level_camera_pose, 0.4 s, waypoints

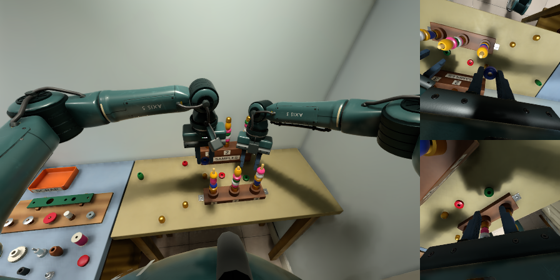R 144 456 386, -7 98 -20, 95 0 -30, 38. L -16 366 335, 0 100 0, -99 0 -11, 26. Base. Camera 1328, 0 65 76, 100 0 0
R536614347493598480595500470038 L496592334500600500401500489026 B500500500

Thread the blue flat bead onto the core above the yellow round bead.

R537626347494598480596500472038 L503583328500600500401500489021
